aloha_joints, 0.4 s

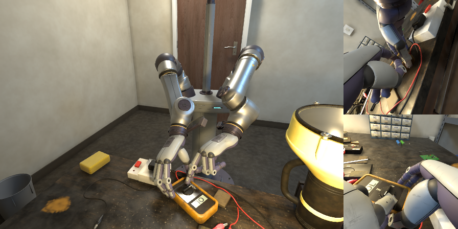R joints -11 74 66 -112 26 147, 808 -29 25, 35 36 -86, 82 -56 10, 69, tips 18 9 137, 27 96 138, 5 94 138, -15 91 133. L joints -10 68 55 27 14 -75, 765 52 24, 38 -1 -93, -62 74 -26, 0, tips 36 -85 104, 29 -124 133, 6 -27 84, -11 -25 77. Camera 1228 47 444, -89 -21 -40, -22 98 -2
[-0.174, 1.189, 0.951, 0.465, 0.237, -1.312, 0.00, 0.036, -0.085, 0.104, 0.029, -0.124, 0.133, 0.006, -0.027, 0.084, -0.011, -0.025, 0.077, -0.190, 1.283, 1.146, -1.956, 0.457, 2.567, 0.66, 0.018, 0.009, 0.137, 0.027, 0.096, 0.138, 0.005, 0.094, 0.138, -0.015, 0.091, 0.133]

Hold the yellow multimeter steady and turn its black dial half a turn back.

[-0.158, 1.202, 0.911, 0.457, 0.267, -1.312, 0.00, 0.036, -0.085, 0.104, 0.029, -0.124, 0.133, 0.005, -0.027, 0.084, -0.011, -0.025, 0.077, -0.189, 1.292, 1.143, -1.956, 0.459, 2.569, 0.52, 0.017, 0.039, 0.133, 0.026, 0.077, 0.137, 0.005, 0.083, 0.137, -0.015, 0.086, 0.133]
